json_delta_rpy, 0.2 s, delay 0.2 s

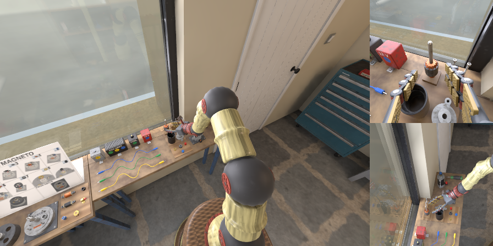R 729 108 105, 64 50 -58, 61 -79 0, 62. Camera 53 172 948, 63 -16 -76, -24 -97 0

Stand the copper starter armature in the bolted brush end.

{"arm": {"position": {"x": 11.9, "y": 9.4, "z": -10.4}, "rotation": {"roll": 0.3, "pitch": -0.4, "yaw": 0.3}, "grip": 0.40}}
